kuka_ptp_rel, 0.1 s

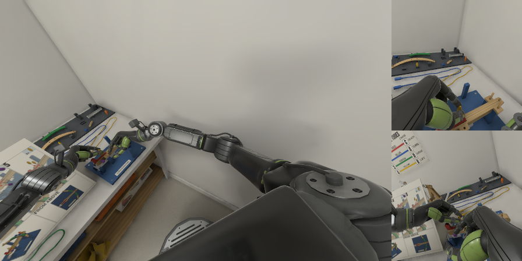R joints 49 9 -60 71 87 -35 25, 511 170 142, -36 80 -48, 91 42 1, 14, tips 15 26 124, 15 67 126, 7 43 74, -10 40 66, -21 39 60. L joints 36 57 -53 100 29 -34 98, 577 247 108, 36 -61 -71, -88 -48 -3, 0, tips 15 -37 125, 16 -57 126, 7 -44 68, -10 -41 60, -22 -40 54. Torso joints 459. Base. Head -24 49. Camera 95 -30 626, 60 -27 -75, -41 -91 0

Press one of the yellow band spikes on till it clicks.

R: PTP_REL {A1 1.29, A2 -2.12, A3 1.68, A4 -5.10, A5 2.36, A6 -1.51, A7 -4.04}
R: GRIP(13.7)
